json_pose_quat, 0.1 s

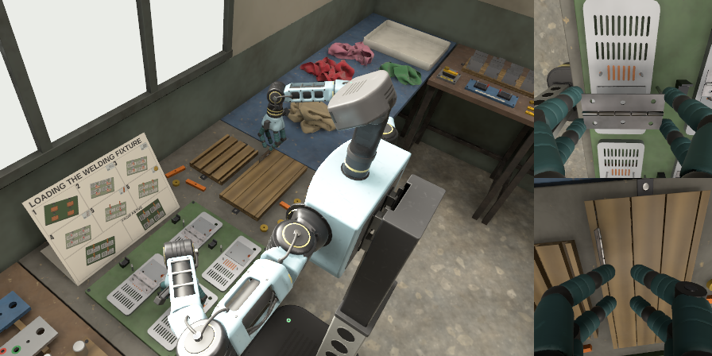R 482 -347 96, -7 8 -99, -99 7 8, 14, tips 19 -15 131, 19 15 131, -19 15 131, -19 -15 131. L 301 340 75, 0 -2 -100, 100 1 0, 76, tips 19 46 131, 19 -46 131, -19 -46 131, -19 46 131. Base. Camera -126 741 1139, 35 -62 -70, -81 -57 10
{"right": {"position": [0.482, -0.347, 0.096], "rotation": [0.001, -0.680, 0.731, 0.055], "gripper": 0.014, "thumb": [0.019, -0.015, 0.131], "index": [0.019, 0.015, 0.131], "middle": [-0.019, 0.015, 0.131], "ring": [-0.019, -0.015, 0.131]}, "left": {"position": [0.301, 0.340, 0.075], "rotation": [0.005, 0.704, 0.710, -0.006], "gripper": 0.076, "thumb": [0.019, 0.046, 0.131], "index": [0.019, -0.046, 0.131], "middle": [-0.019, -0.046, 0.131], "ring": [-0.019, 0.046, 0.131]}, "base": [0.000, 0.000, 0.000]}

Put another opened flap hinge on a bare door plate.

{"right": {"position": [0.488, -0.356, 0.072], "rotation": [0.001, -0.709, 0.705, 0.003]}, "left": {"position": [0.298, 0.348, 0.044], "rotation": [0.002, 0.705, 0.710, -0.002], "gripper": 0.061, "thumb": [0.019, 0.041, 0.131], "index": [0.019, -0.041, 0.131], "middle": [-0.019, -0.040, 0.131], "ring": [-0.019, 0.042, 0.131]}}
